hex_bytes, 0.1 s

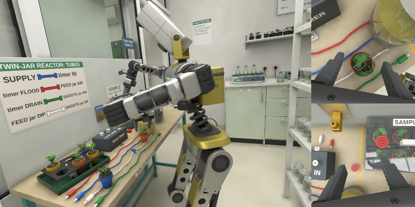R -225 161 1130, -42 91 5, 13 0 99, 59. L -106 322 892, -17 91 39, 92 0 40, 66. Base. Camera 408, -2 21 98, 99 10 0

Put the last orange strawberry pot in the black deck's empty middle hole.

8008008008008008007687C6801870800800800662800800800
